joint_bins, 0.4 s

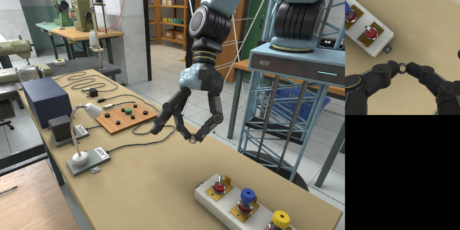R joints 2 27 -16 134 104 25 -52, 629 -72 131, 47 18 -87, 45 -89 5, 10, tips 0 -17 175, 30 95 176, 0 15 178, -30 100 174. Torso joints 523. Camera 1019 171 438, -68 -55 -49, -63 78 0

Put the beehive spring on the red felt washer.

108 133 143 117 131 115 139 0 128 128 128 128 128 128 128 128 128 128 128 128 128
